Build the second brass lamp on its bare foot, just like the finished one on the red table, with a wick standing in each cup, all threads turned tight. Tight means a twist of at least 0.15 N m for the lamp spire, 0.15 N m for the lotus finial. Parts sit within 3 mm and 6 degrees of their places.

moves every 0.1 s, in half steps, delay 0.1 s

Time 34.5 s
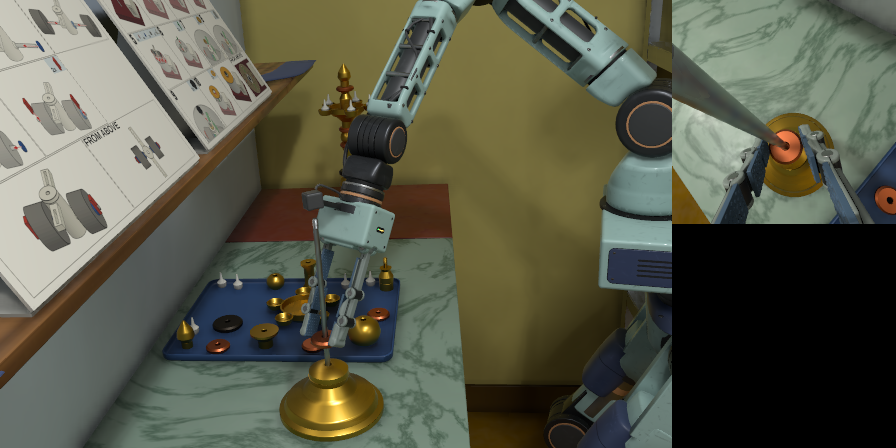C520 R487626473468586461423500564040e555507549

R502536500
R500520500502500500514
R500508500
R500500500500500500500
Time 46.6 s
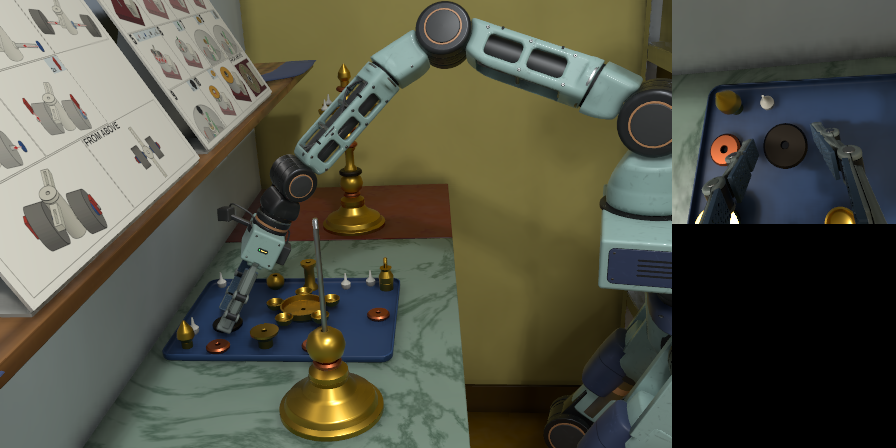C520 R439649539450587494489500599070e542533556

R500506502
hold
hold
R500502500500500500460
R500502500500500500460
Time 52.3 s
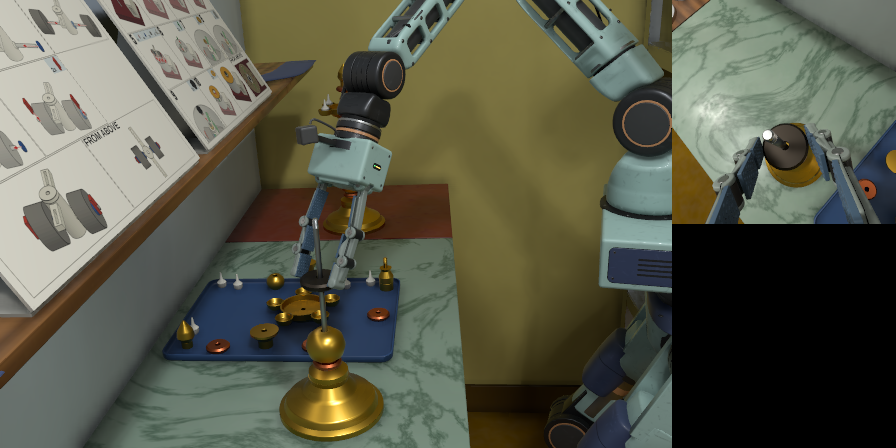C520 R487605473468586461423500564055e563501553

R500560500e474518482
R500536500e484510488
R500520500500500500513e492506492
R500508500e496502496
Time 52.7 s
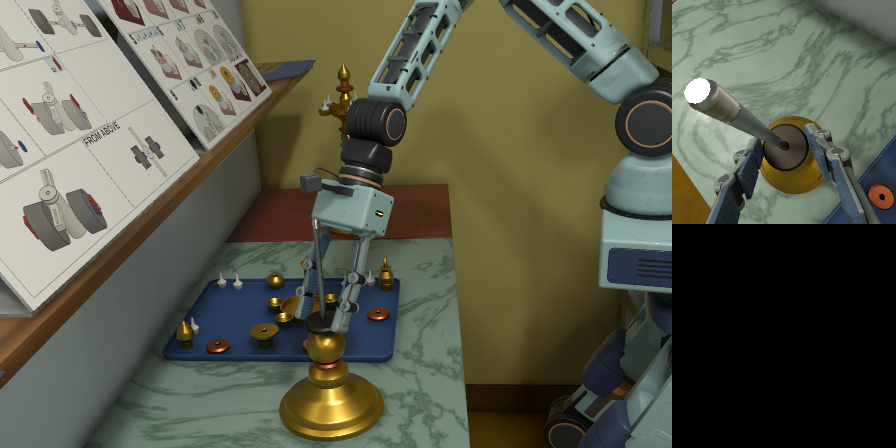C520 R487617473468586461423500564054e559504550

R500502500e498502500
hold
hold
hold
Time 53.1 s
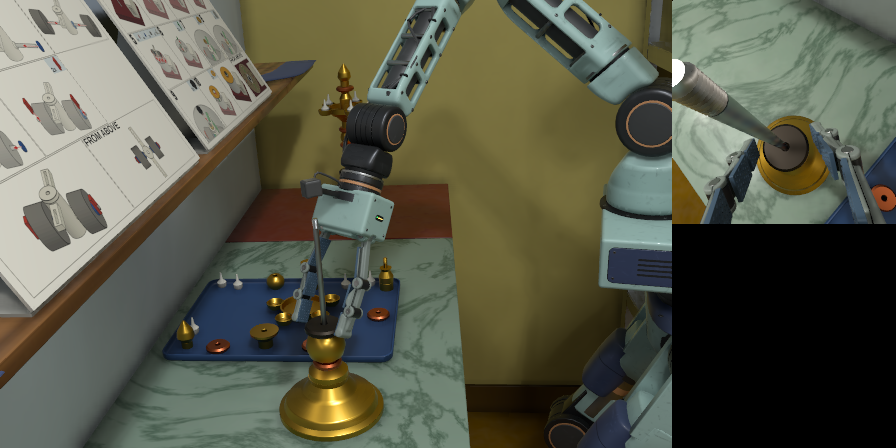C520 R487617473468586461423500564068e559504550

R516492520
R533486541
R543480567500504500500
R542484585500506500497
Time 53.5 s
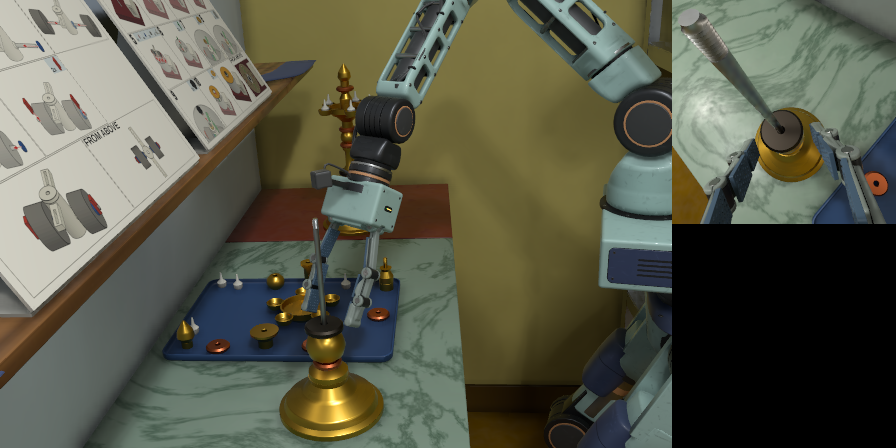C520 R493615481467586462424500565068e566500555

R522494602502512498500
R500506608500520498494
R482516608500524498500
R476520608500524500497
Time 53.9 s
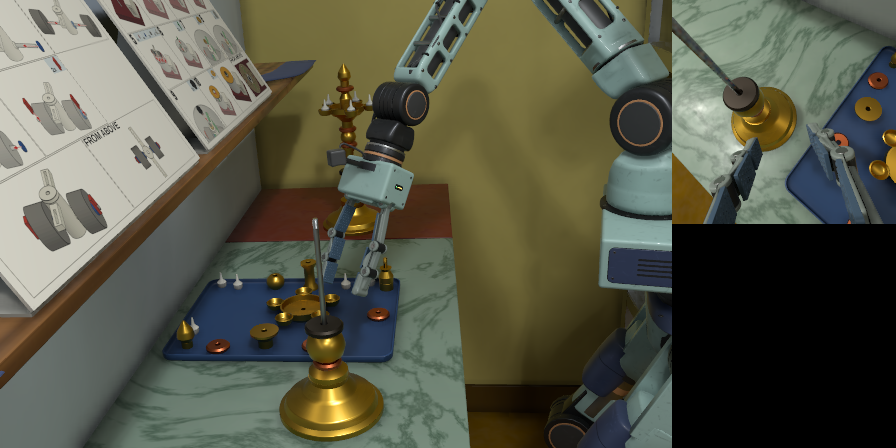C520 R494615504463587466433500575061e576498565

R474522608500526500500
R474520608502526500497
R474518606502526500500e510512526
R474520606500526500497e508516528
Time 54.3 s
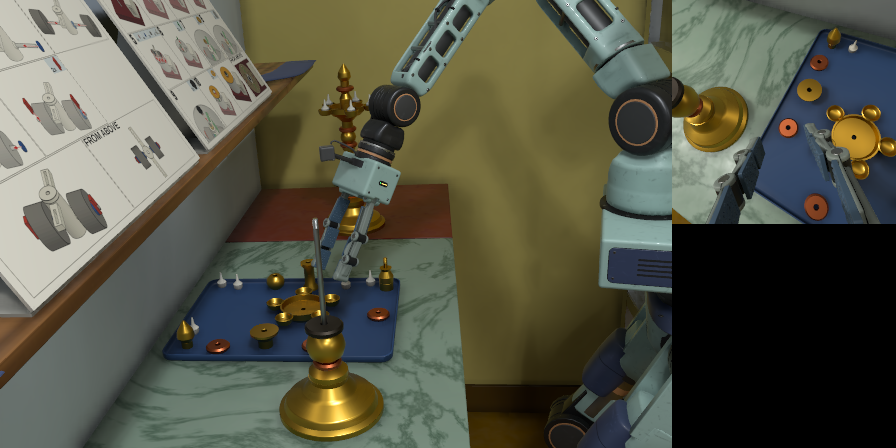C520 R489620527457587474449500586054e579501572

R474520608500526500500e504516522
R474518604502526500497e502514518
R476518606502526500500e500516518
R476520608500526500500
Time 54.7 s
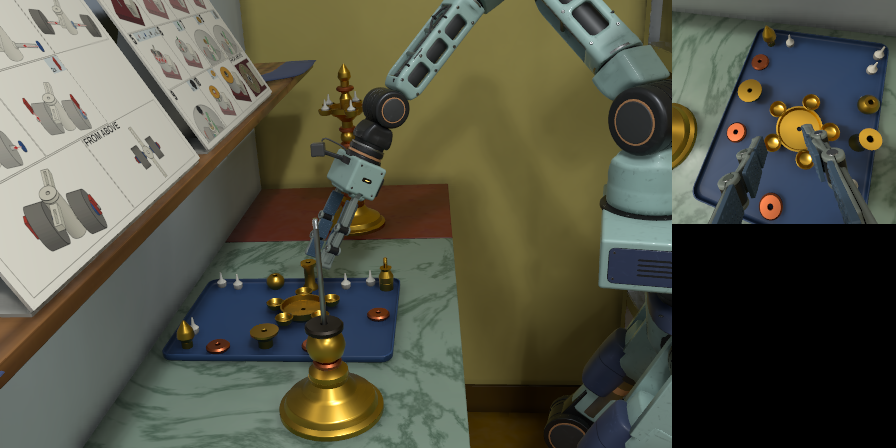C520 R483624550453587483466500594048e580505578

R476520604500526500497
R476518596502524502496
R481512572502518502500
R489508550502512500500
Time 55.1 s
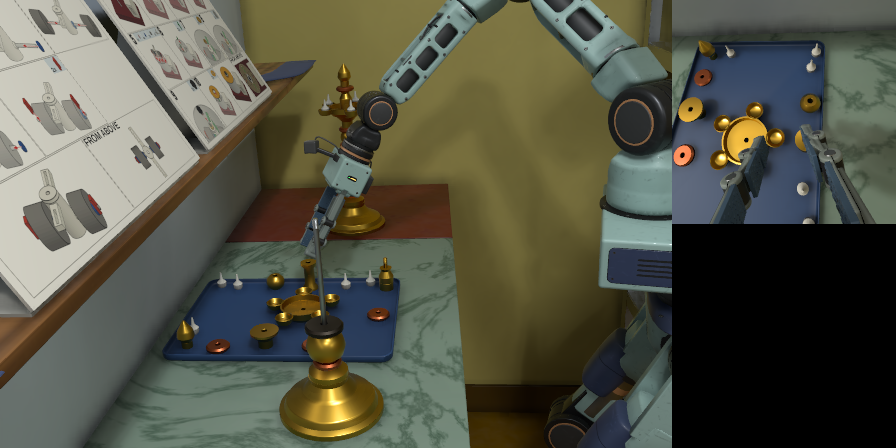C520 R478628570451586491483500598044e579510582

R496504526
R498500508500502500500
hold
hold
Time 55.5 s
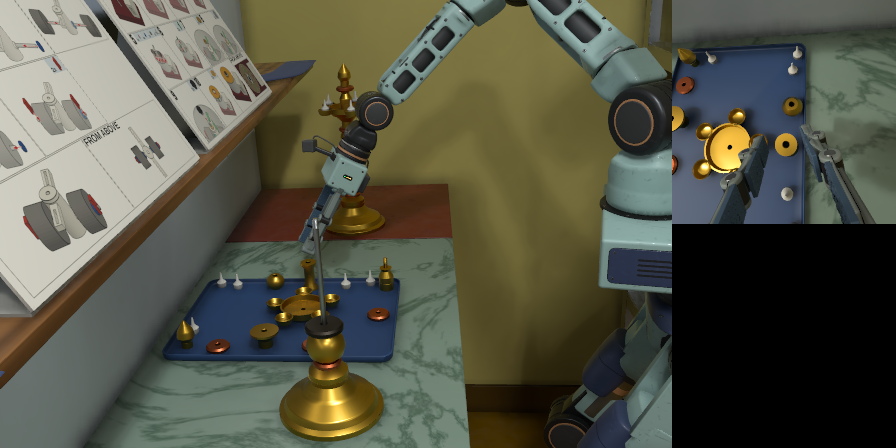C520 R478628574451587492485501599044e579511582

hold
hold
R500520498
R498540496
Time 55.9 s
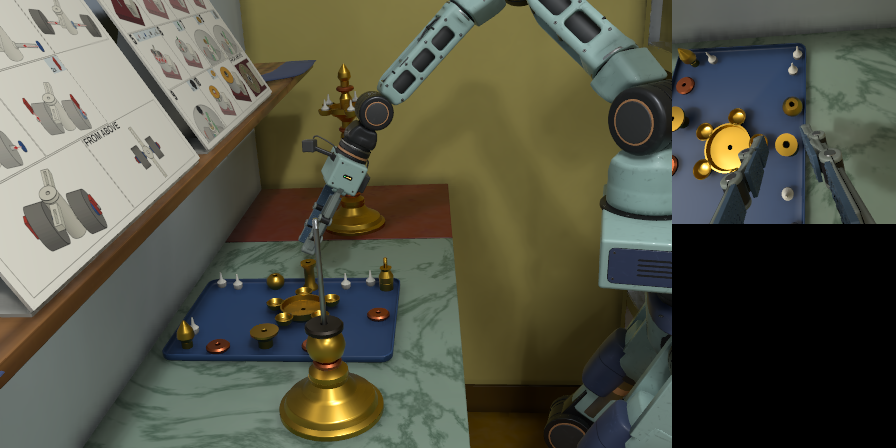C520 R478630574451587492485500599044e578511582

R496548496
R498540498
R500526500
R502514502
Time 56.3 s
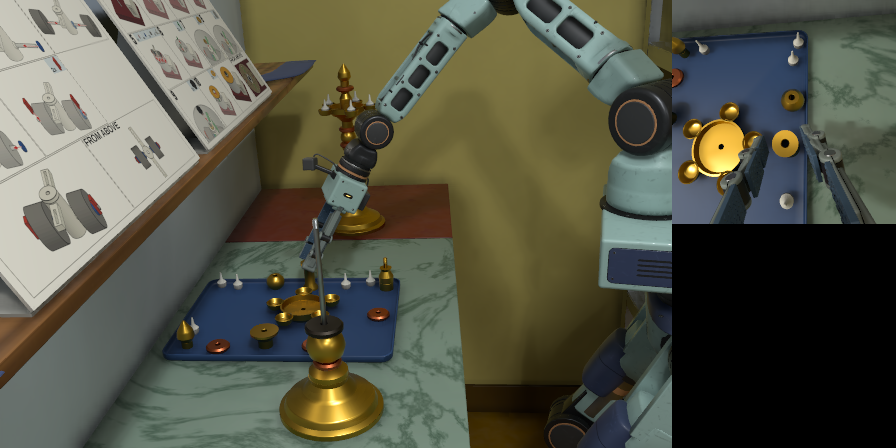C520 R477639573451587492485500599044e573515582

hold
R500502500
R500500500502500500460
R500500500500500500460
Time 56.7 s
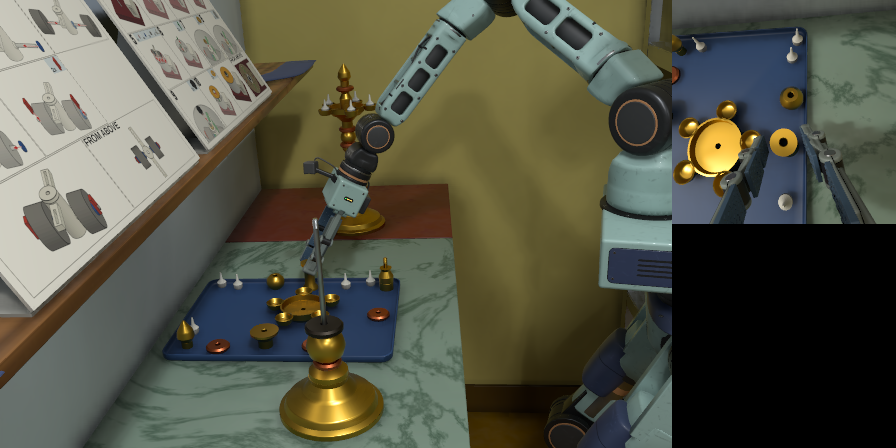C520 R477639573451587493485500599042e573515581

R500500498500500500460
R500500500500500500468
hold
hold
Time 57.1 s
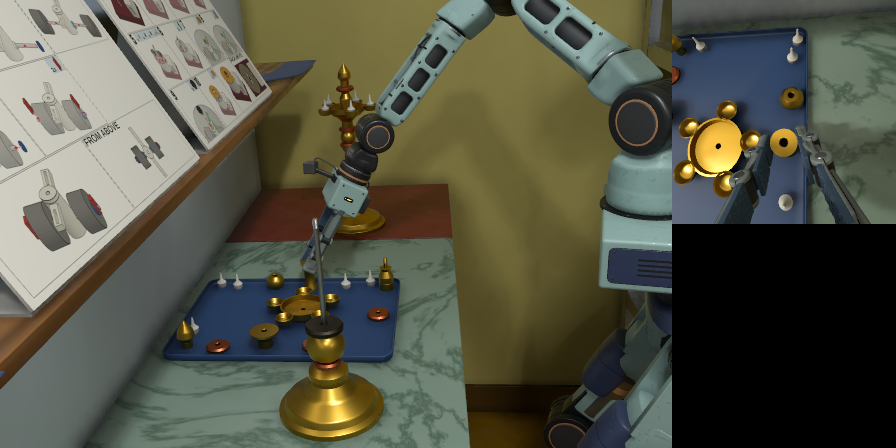C520 R477639573451587493485500599031e573515581

hold
hold
R500474500
R500444500
R502412494
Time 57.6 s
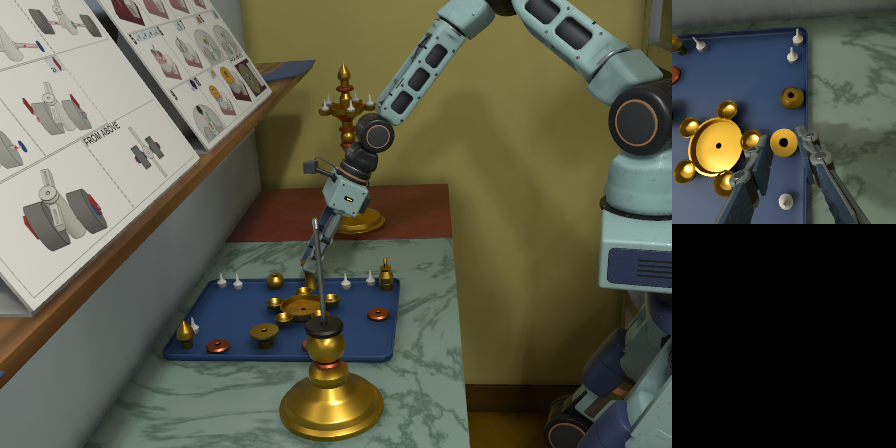C520 R477633573451587493485500599031e576512581

R502396488500498500500
R502386478500496500500e554458495
R503386470500494502500
R505392460500490502500
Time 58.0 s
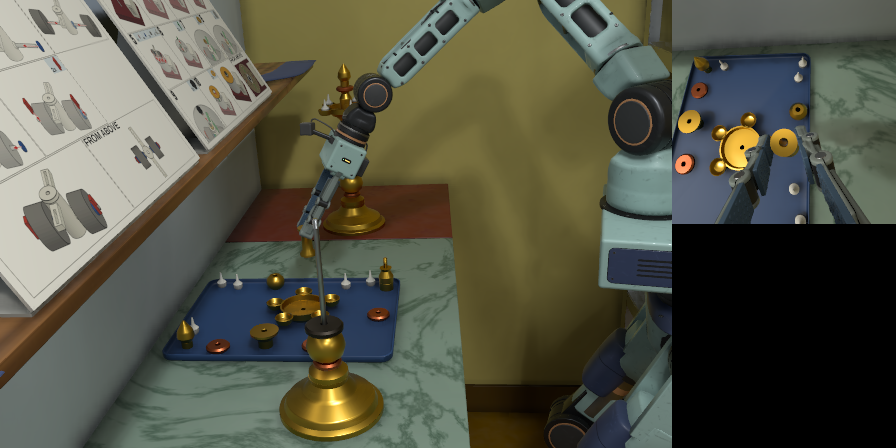C520 R478613570451587492483500599031e587503579

R505398448500488500500
R505406438498488500500
R505408430498486500500
R507414424500484500500
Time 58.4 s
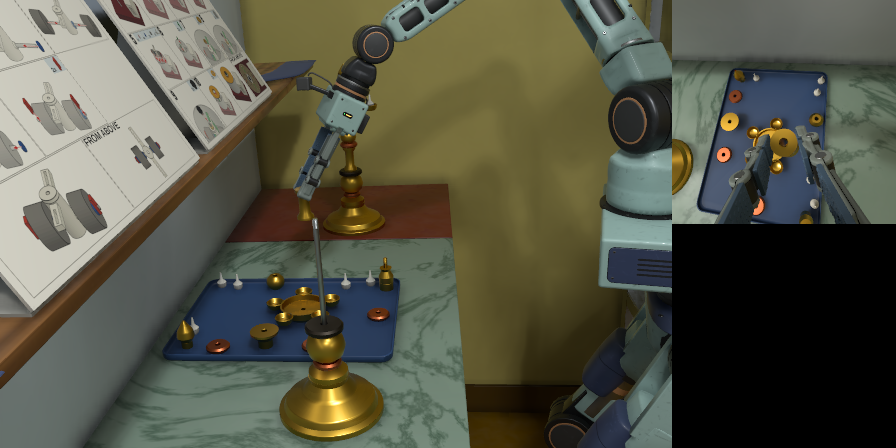C520 R479592558452587488475500597031e594495574

R507422418500482500500
R508424414498482502500e514486484
R510426412498480500500
R510432410500480500500
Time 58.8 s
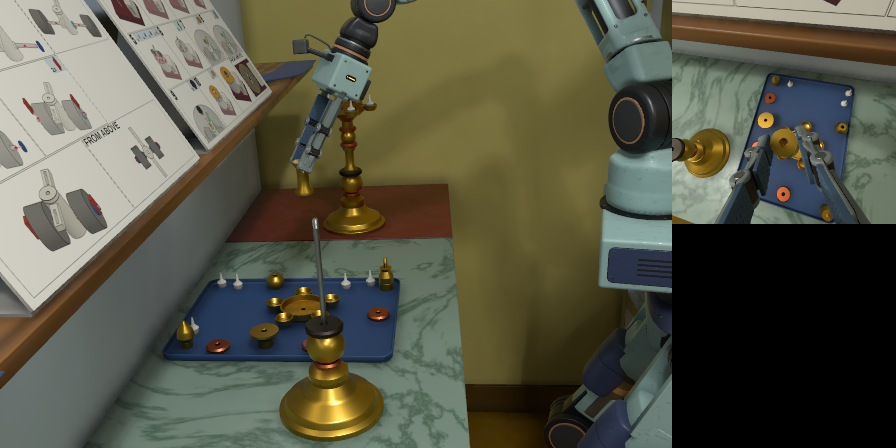C520 R481575540454587482463500593031e597491569

R508440404500480500500
R508446400500480500500
R510450394498478500500
R510460394498478502500
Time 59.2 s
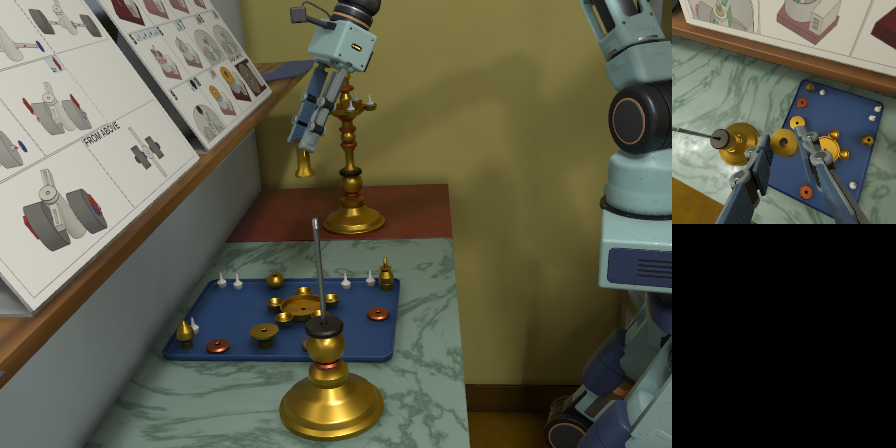C520 R483562519458587475449500586031e595488563

R512468390498476500500e474500484
R512476390500476500500e466504483
R512484388500476500500e462506479
R510492392498478502500
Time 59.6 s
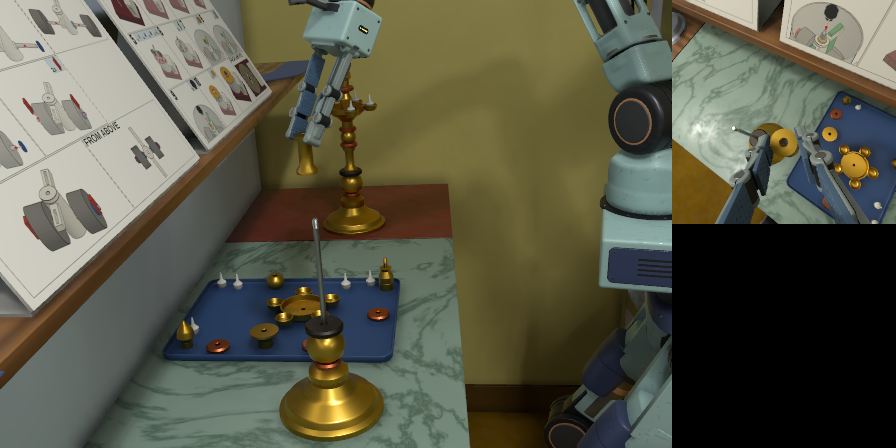C520 R485556495463587468435500576031e588488558

R510498398498478500500
R509504422498484500500
R507504444498488500500
R504502474
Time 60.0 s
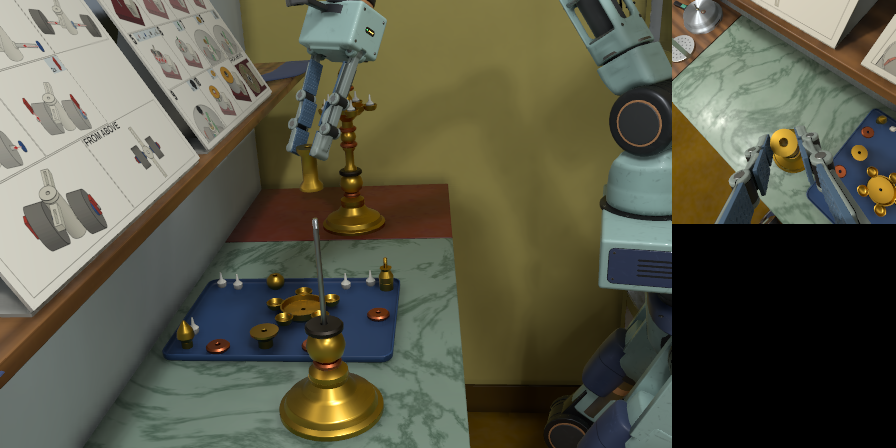C520 R487556475467587463425500566031e581489553

hold
hold
hold
R500518500
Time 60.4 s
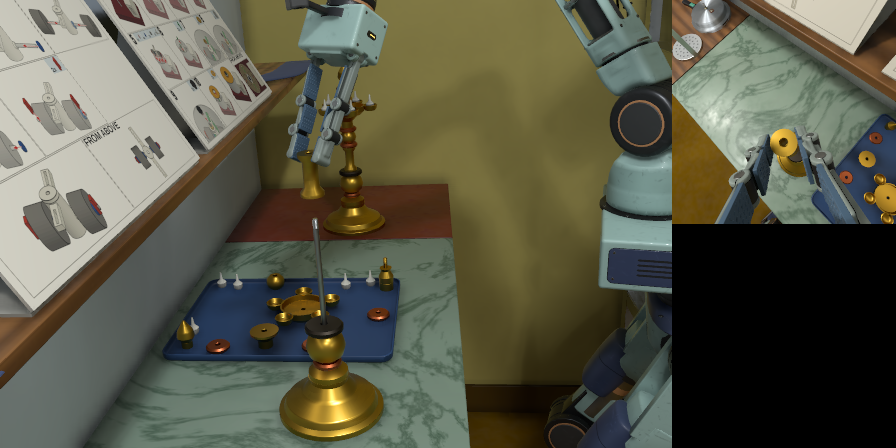C520 R487556473468587462424500565031e580490553

R500536500
R500542500
R500534500
R500530500
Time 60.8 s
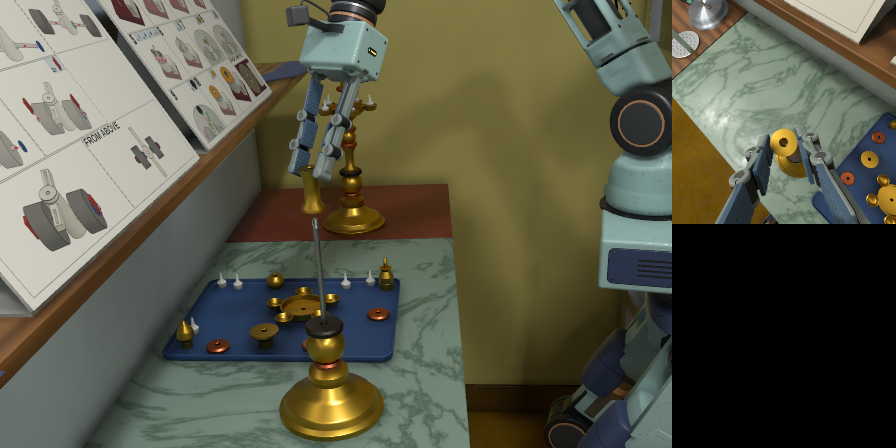C520 R487563473468587462424500565031e579491553

R500532500
R500550502
R498566500500500502500e480514506
R500586500
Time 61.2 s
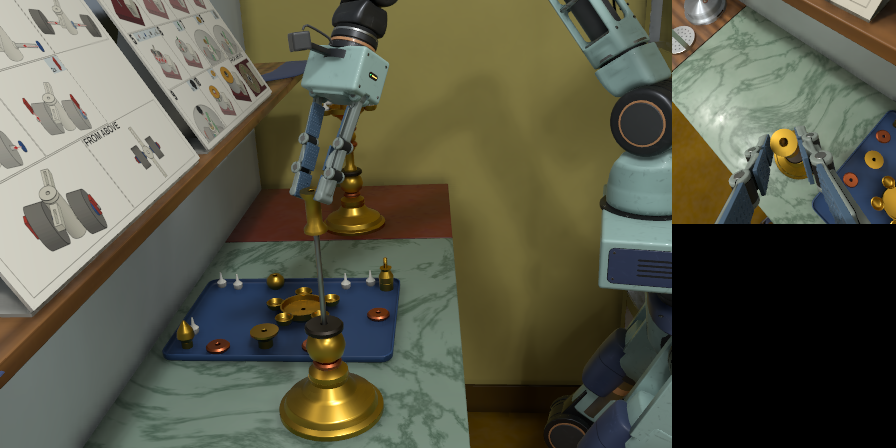C520 R487573473468587462424500565031e576493554

R500596500
R498600500
R498594500
R498576500
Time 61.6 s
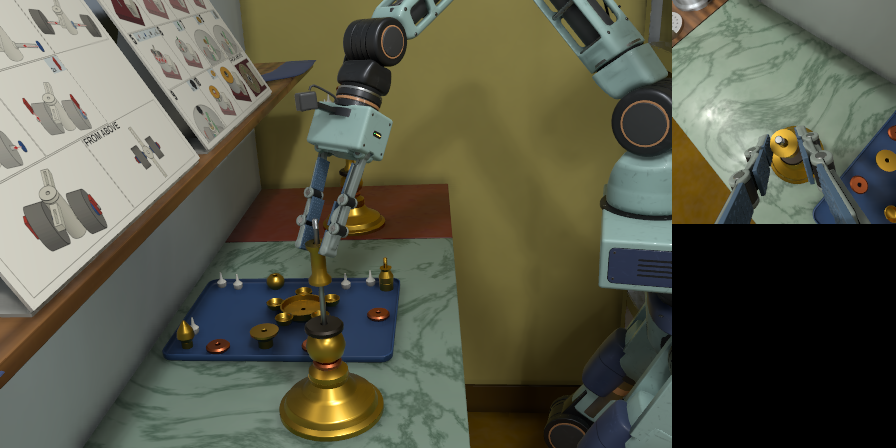C520 R487593473467586462424500565031e569497553

R500554500
R500532500
R500518500500500498513
R500506500
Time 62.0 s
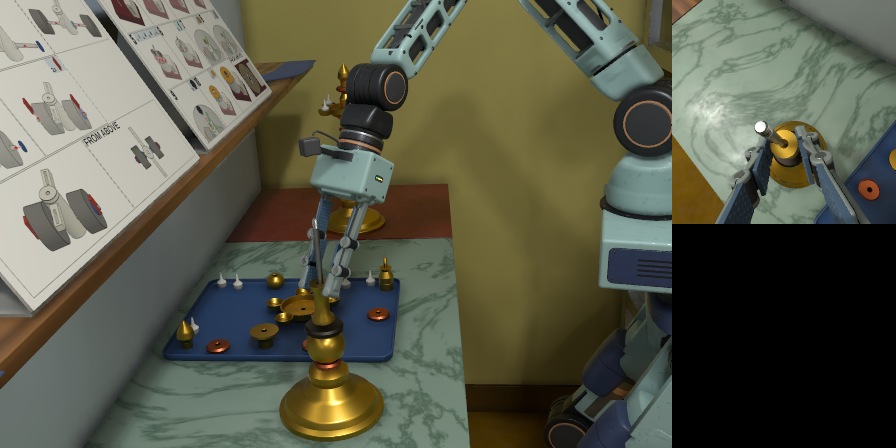C520 R487604473467586462424500565031e566499552

hold
hold
hold
hold
R512484516
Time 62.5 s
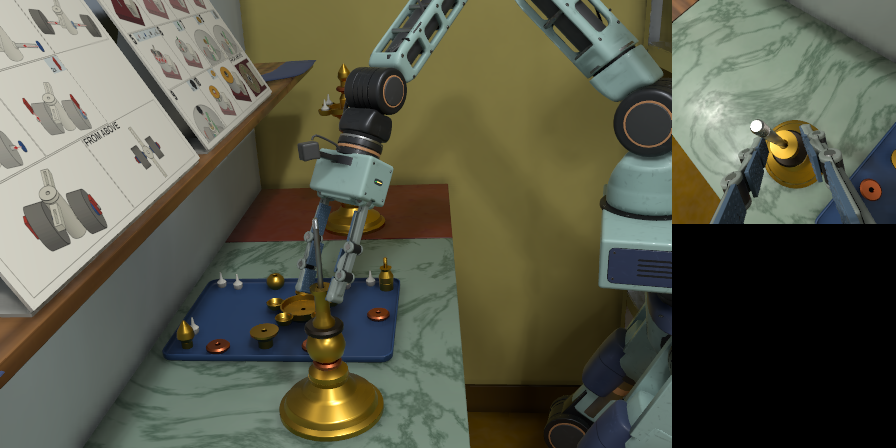C520 R487605473468587462424500565044e565499552

R527466534
R543452555
R549454569500502500503e579474551
R546482585500510500500e577478543
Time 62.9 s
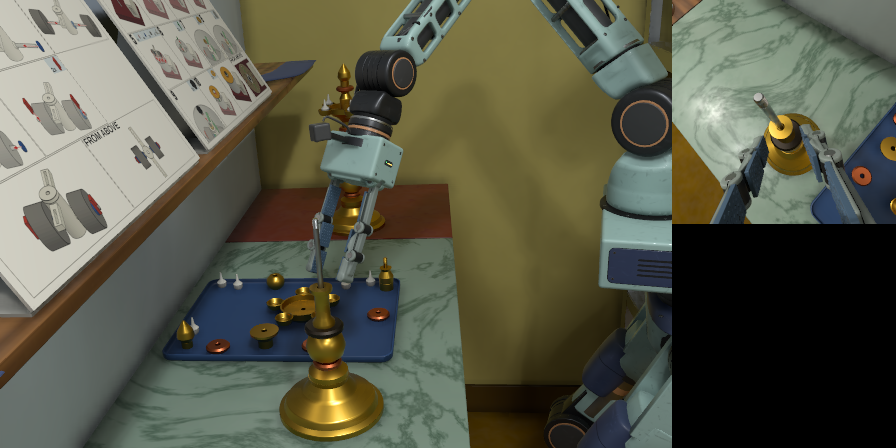C520 R494597482467586462424500565044e579493560

R538518591500518500500e565484529
R528548592500524498500e544488513
R522562594500526498503e526490502
R516568590500526500500e512490494
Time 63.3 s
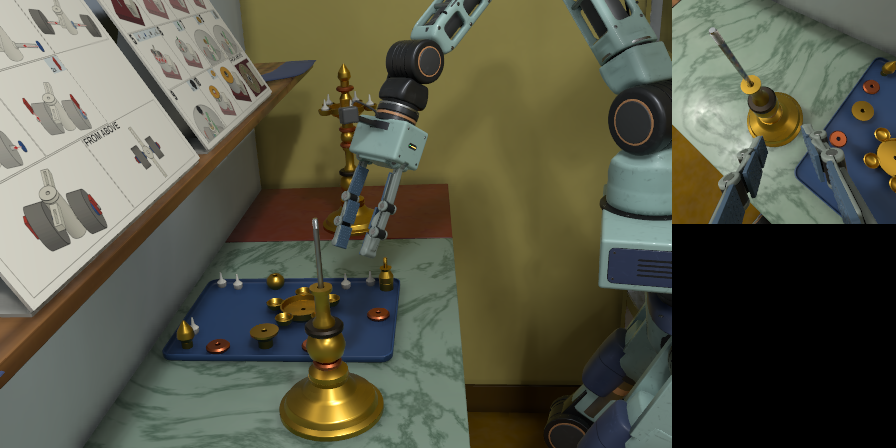C520 R502602501462586467434500575049e589490563

R516568592502528500500e504492486
R518568588502526498500e494494482
R520568590502526498503
R518566588500526500500
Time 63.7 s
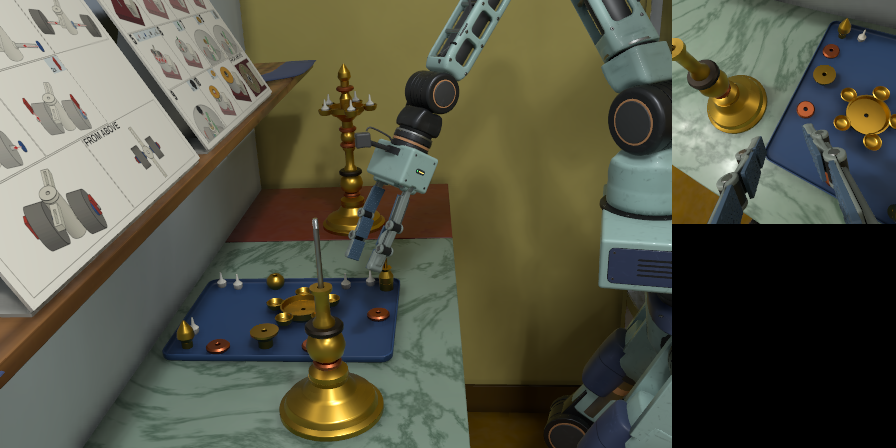C520 R505617521457586475450500587052e588490561

R517560582500526500500
R513546564502520500500
R509530542502512500500
R504516522502508498500
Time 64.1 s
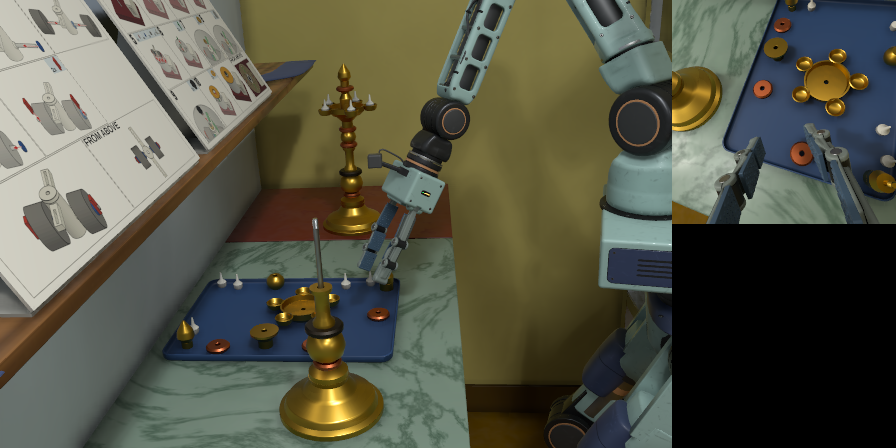C520 R509628536452586482465500594053e583491560

R502504508
R500498500502500500500
hold
hold
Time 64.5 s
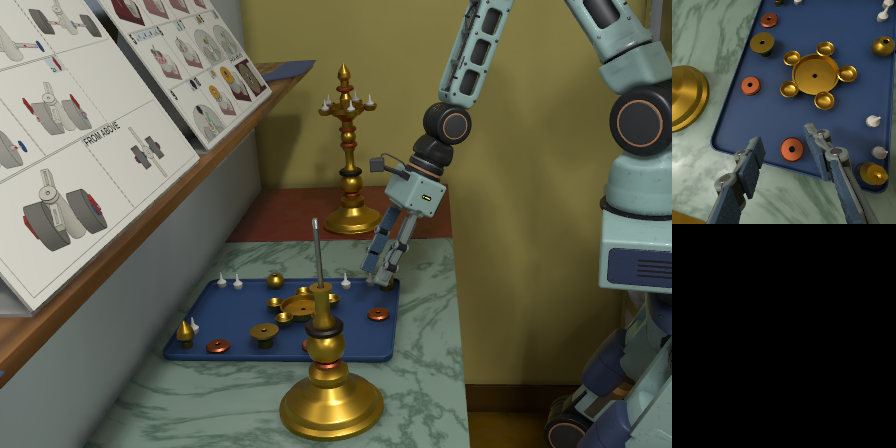C520 R509629538452586483467500594053e583491559

R498522500
R498546502
R500564502
R502568502
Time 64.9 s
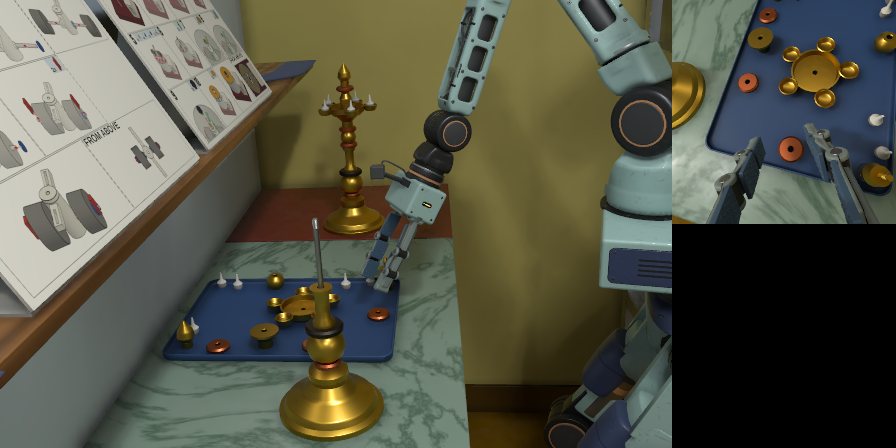C520 R509636539452586483467500594053e574496558

R502562502
R500546500
R500526500
R500514500
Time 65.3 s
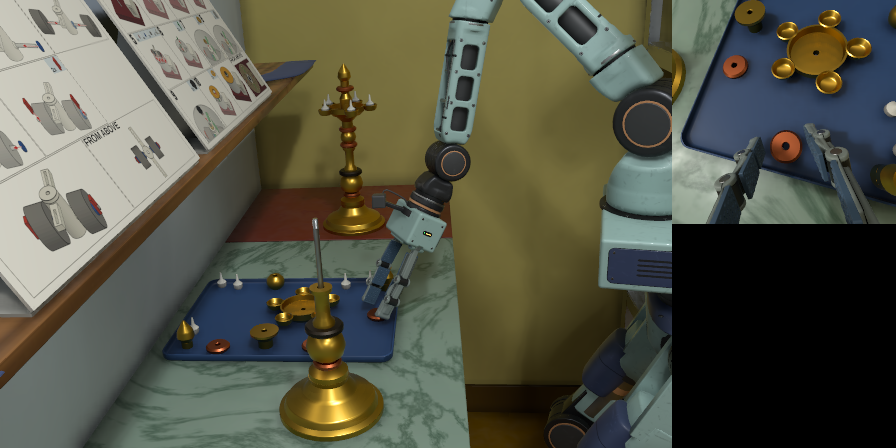C520 R509648539452586483467500594053e565503558

hold
hold
R500502500500500498460
R500502500500500500460
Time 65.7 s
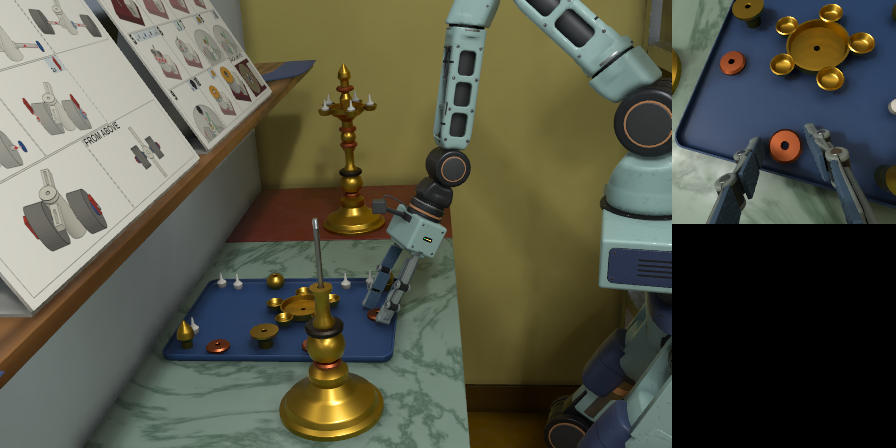C520 R509649539453586484467500594053e564503559

R500502500500500500460
R500502500500500500460
R500502500500500500490
R500502500500500500490
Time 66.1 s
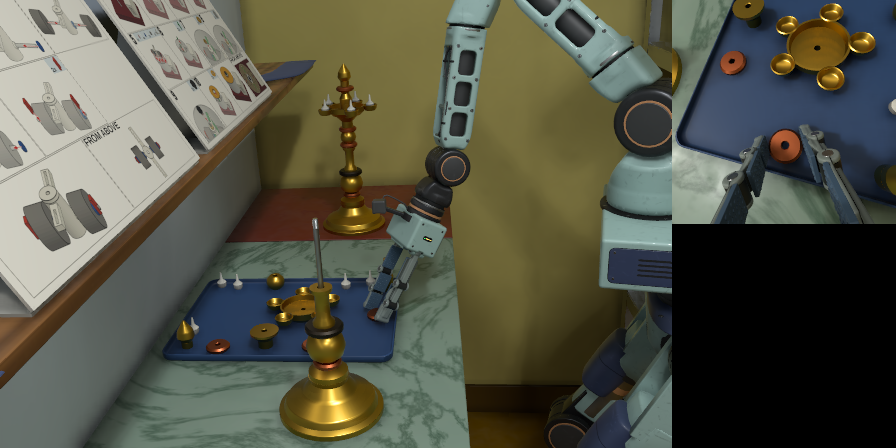C520 R509648539453586483467500594041e564503559

R500502500500500500490
hold
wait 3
R500478500
R498452498
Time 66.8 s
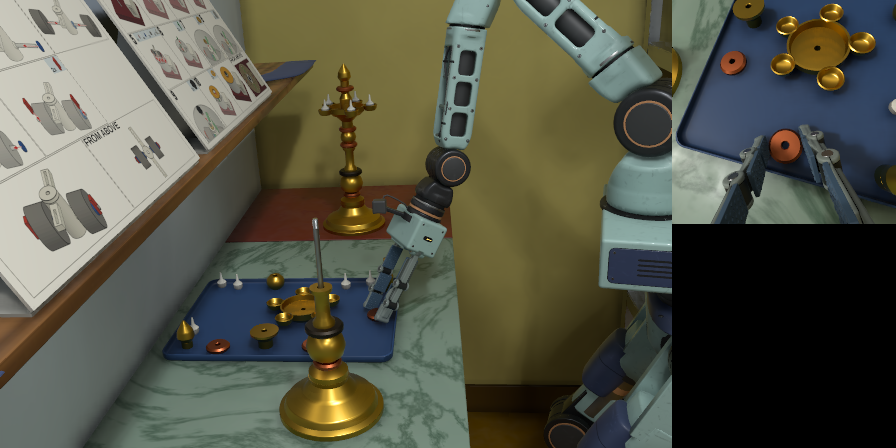C520 R509645539453586483467500594040e566502559

R494424486502496500500
R486410474500492500500
R479404460500490500500
R473410452500488500500
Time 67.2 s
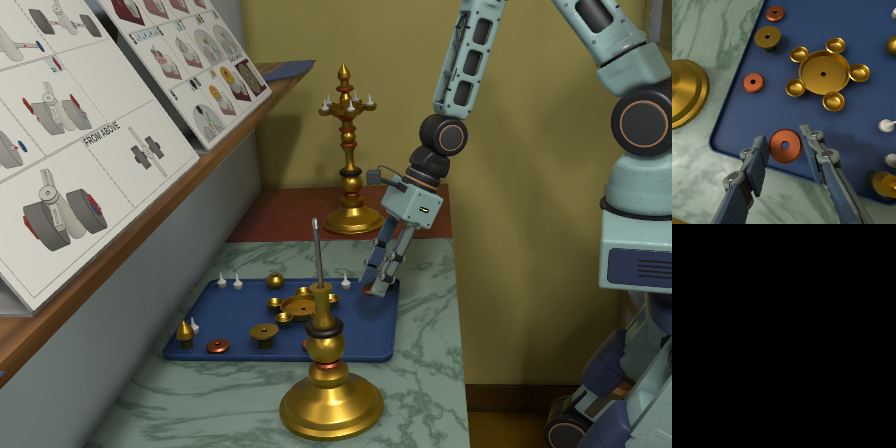C520 R506629534454587482463500593040e581491557

R471414447500486500500
R473412444498484502500
R475410442498484502500
R477414440498486502500
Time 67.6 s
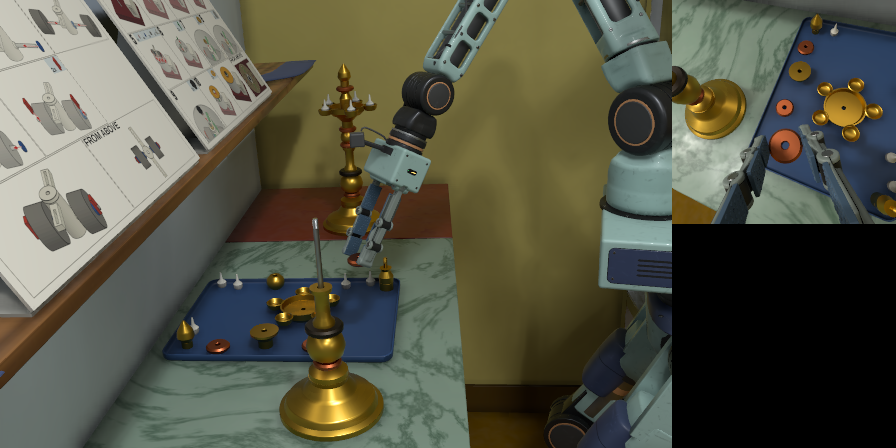C520 R501610522456587477453499588040e591489561

R479414438498486500500
R481416438498486500500
R481416438498486500500
R483416436498486502500e500502504
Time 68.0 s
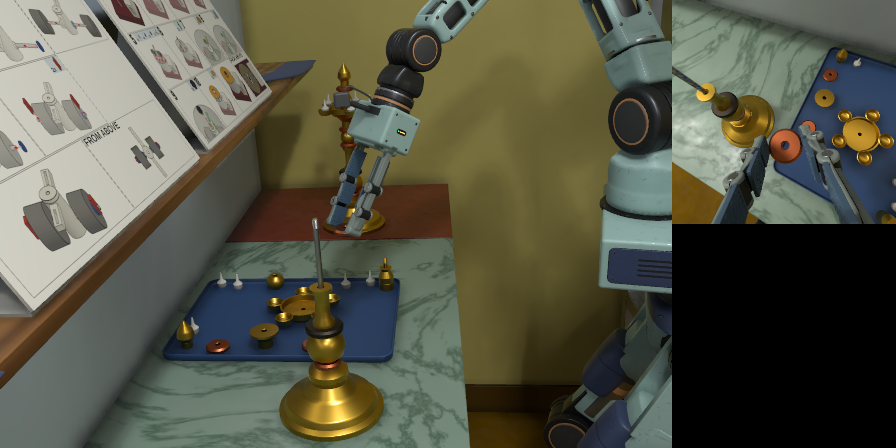C520 R496591508459587473444500583040e594488561

R485416434498486502500
R487420434500486500500
R485428424500484500500
R480436414498482500500
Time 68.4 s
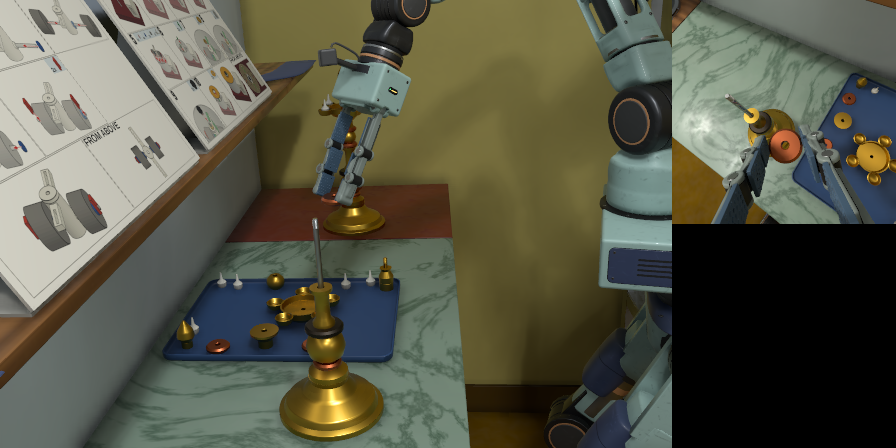C520 R493574493462587468435500576040e592487559

R476456412498480500500
R475474416498480500500
R479488432500484502500
R485496454500490502500
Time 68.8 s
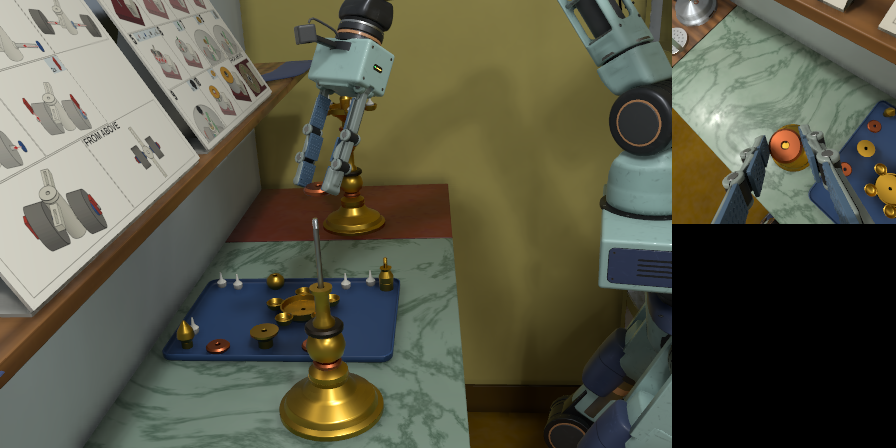C520 R488567476468587463425500566040e580490554

R492498478
hold
hold
R502500500
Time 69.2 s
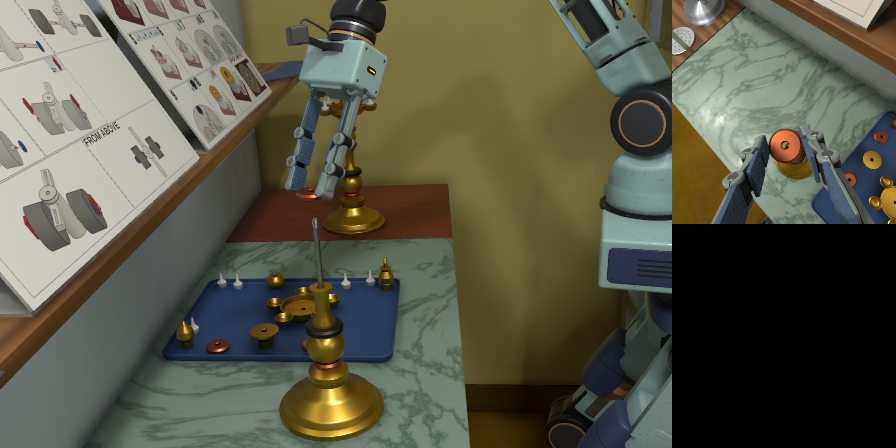C520 R487567473468587462424500565040e578491553

hold
hold
R500518500500498500500
R500534500
R500536498
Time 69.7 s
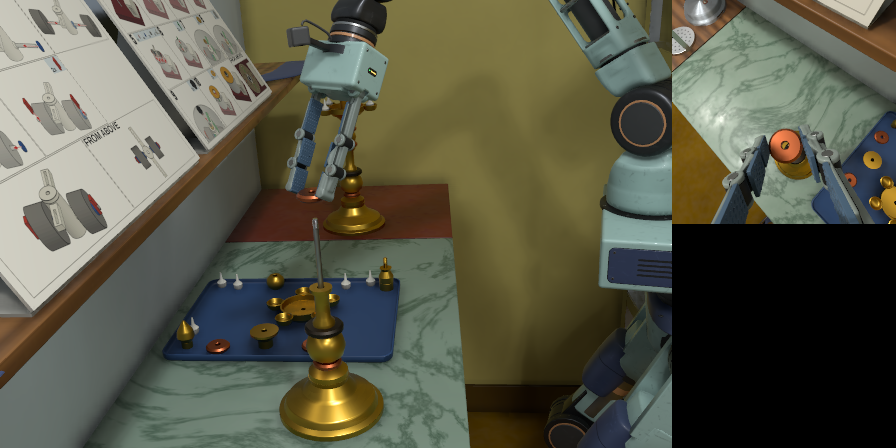C520 R487570473468587462423500564040e576492554

R502532500e490508506
R500528500
R500530502
R500544500
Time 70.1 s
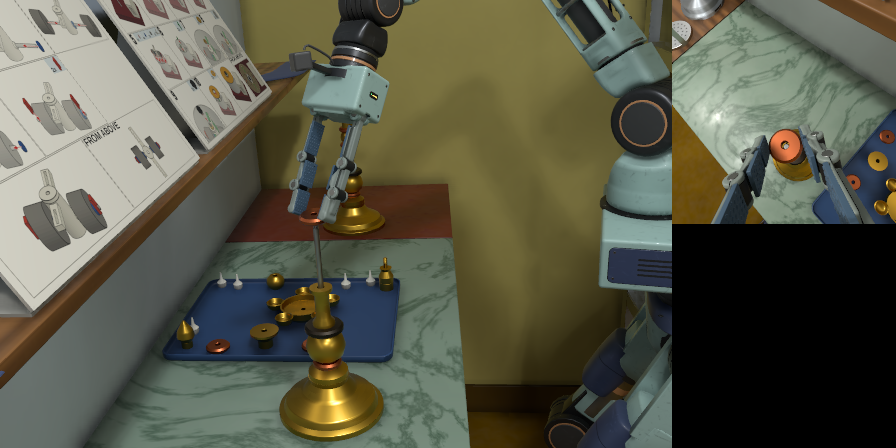C520 R487577473468587462423500564040e574493554

R500560498
R498574498
R498578498
R498566498
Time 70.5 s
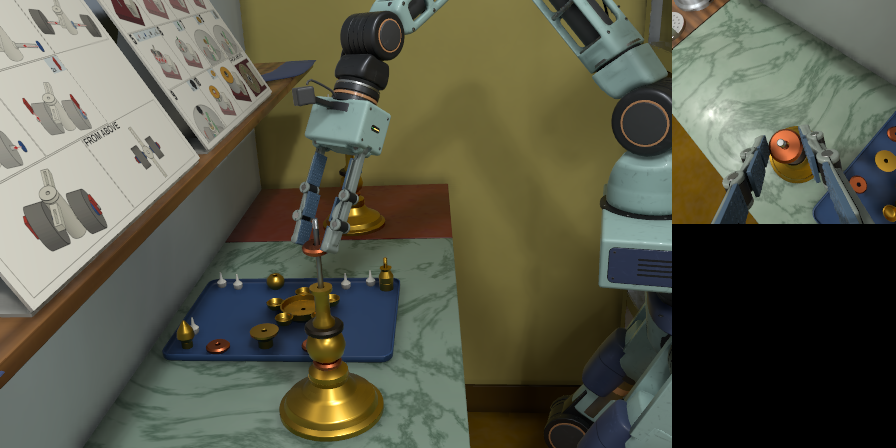C520 R487591473468587462423500564040e569496554

R498546498
R498526498
R498516498500500500514
hold
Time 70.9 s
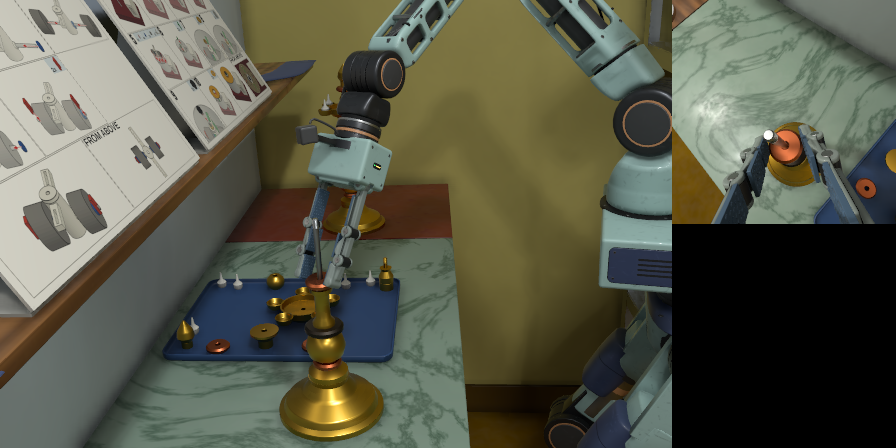C520 R487600473468587462423500564040e567498552

hold
hold
hold
hold
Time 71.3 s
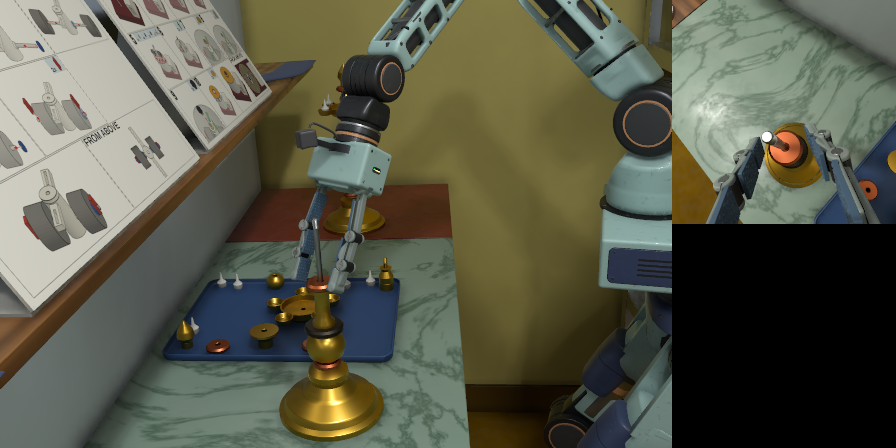C520 R487600473468587462423500564054e566498552

R516494520
R533486543
R541482571500504502500e559484549
R536490587500508500500e565488553
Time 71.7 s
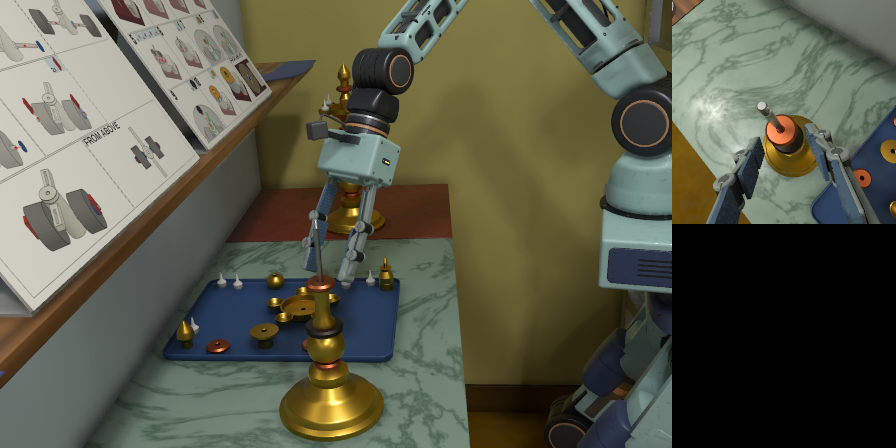C520 R493598481467587462424499565054e575495558

R510510598500514498500e547496543
R482528600500520498500e521506530
R464540599500524498500e502510522
R458544599500528500500e492512516
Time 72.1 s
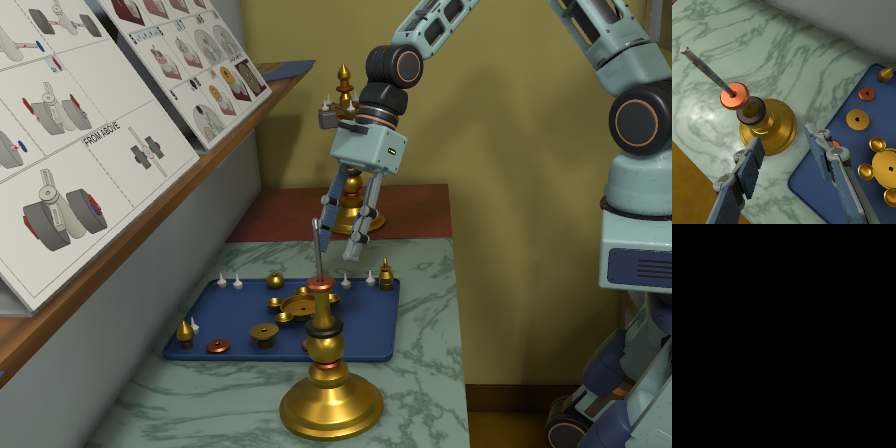C520 R491602503463587467434500575054e581496566

R456544597500528500500e488514512
R456542599500526500497
R458542597502526500500
R458542597502526500500
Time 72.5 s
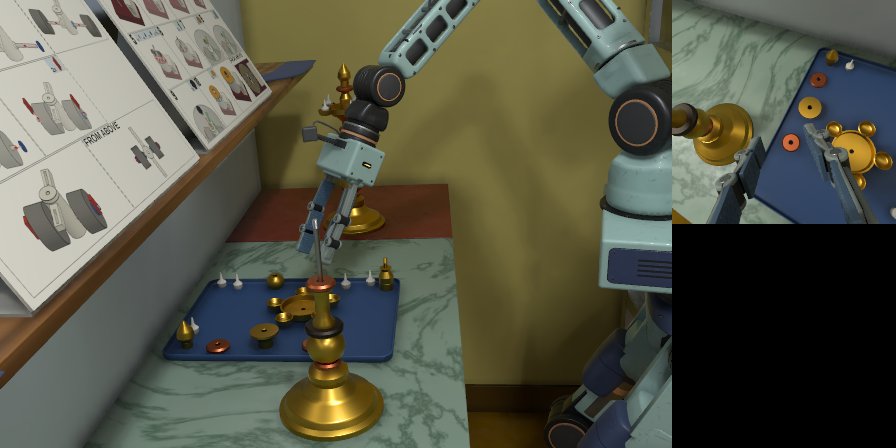C520 R482612524457587475450501587051e578500569

R458542595502526502500
R458542597502528502500
R458542597500528500500
R460542595500526500500
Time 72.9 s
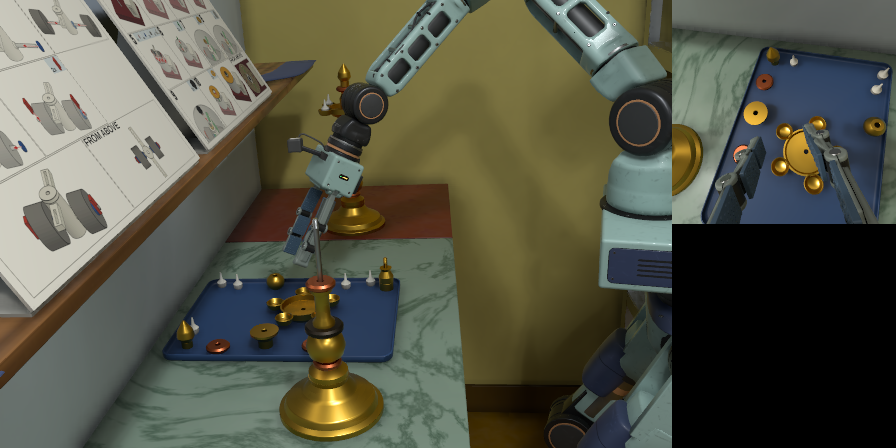C520 R472621545453587484468501595051e573506572

R458544599502526500500
R458542597502526500500
R460540591500526502500
R462536587502524502500
